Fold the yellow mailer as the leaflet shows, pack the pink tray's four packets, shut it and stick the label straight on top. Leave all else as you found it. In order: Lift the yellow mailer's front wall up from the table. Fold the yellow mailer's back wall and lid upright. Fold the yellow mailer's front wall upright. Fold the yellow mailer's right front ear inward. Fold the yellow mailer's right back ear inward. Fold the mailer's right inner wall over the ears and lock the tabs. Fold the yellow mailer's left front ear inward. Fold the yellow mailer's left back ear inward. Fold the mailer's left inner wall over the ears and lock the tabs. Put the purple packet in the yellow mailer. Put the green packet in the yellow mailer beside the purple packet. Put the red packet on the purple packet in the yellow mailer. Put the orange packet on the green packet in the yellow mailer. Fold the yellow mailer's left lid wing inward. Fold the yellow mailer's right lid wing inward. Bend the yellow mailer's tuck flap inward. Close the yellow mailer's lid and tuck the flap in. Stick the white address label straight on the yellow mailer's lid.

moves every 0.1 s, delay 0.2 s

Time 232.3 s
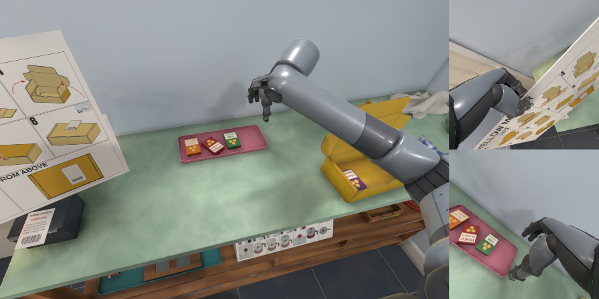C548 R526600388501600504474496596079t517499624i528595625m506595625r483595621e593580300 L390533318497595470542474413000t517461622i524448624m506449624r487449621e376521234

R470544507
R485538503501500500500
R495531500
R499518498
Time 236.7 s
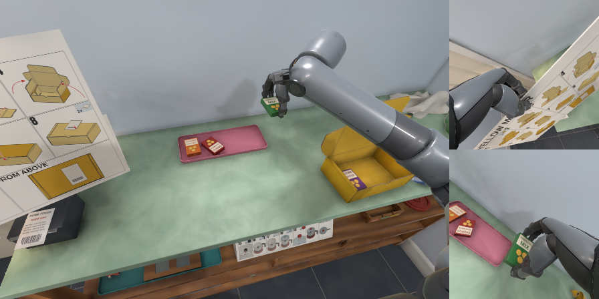C548 R541590382500600504473496596071t516504624i528591625m506593625r484587621e604575292 L390533318497595470542474413000t517461622i524448624m506449624r487449621e376521234

R556469473
R559483466e523498455
R560493461500500501500e516517453
R562498458e509528455
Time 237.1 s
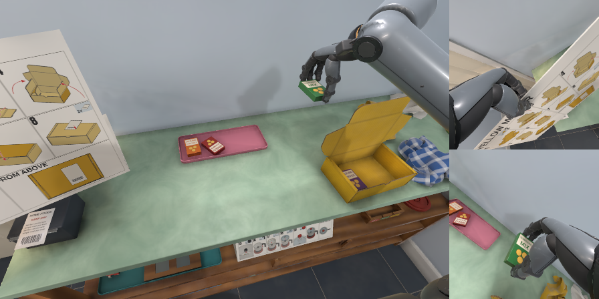C548 R564572372499600504472496596071t516504624i528591625m506593625r484587621e616565278 L390533318497595470542474413000t517461622i524448624m506449624r487449621e376521234

R563500457e503530459
R562502458498500499500
R558505462
R546515474
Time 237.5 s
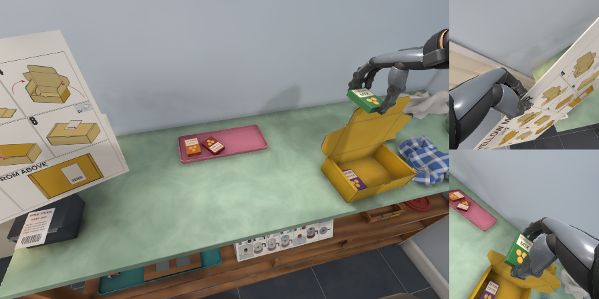C548 R589570355498600505471495596071t516504624i528591625m506593625r484587621e620576259 L390533318497595470542474413000t517461622i524448624m506449624r487449621e376521234

R533526489498501498500
R525543503498501497500
R522557512499500497500
R521564515499500497500
